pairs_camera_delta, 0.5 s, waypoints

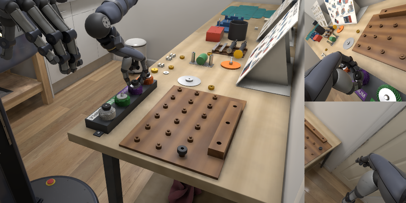R -168 -68 390, 0 86 51, 96 14 -24, 96, tips 15 -12 123, 21 106 124, 4 106 125, -13 107 122, -28 104 102. L -59 -71 888, 1 87 50, -85 27 -45, 28, tips 15 -25 124, 23 -68 126, 6 -68 126, -10 -40 66, -21 -40 59. Base. Camera 472, -1 -86 -51

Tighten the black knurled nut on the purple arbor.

R: position x=+0 y=+0 z=+0 rotation rx=+0.0 ry=+0.0 rz=-0.1 | L: position x=+0 y=-1 z=+0 rotation rx=+0.9 ry=-11.6 rz=-6.6 grip=-1 thumb thumb_x=+0 thumb_y=+0 thumb_z=+0 middle middle_x=+0 middle_y=+0 middle_z=+0 ring ring_x=+0 ring_y=+0 ring_z=+0 little little_x=+0 little_y=+0 little_z=+0 | base forward=+0 left=+0 turn_left=+0.0
